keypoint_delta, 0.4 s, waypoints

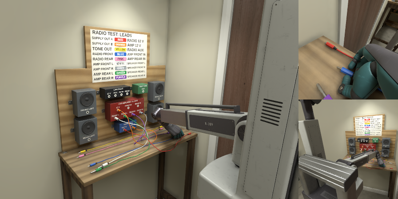R 208 572 1271, 21 88 43, 84 7 -55, 5, tips 18 31 104, 19 64 104, 7 37 87, -8 31 79, -18 32 70. Base. Camera 1419, 1 24 97, 100 -2 0

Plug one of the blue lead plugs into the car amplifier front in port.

R500505499503500498496499503t499504500i500497500m500500500r500499498l500499500 B500500500
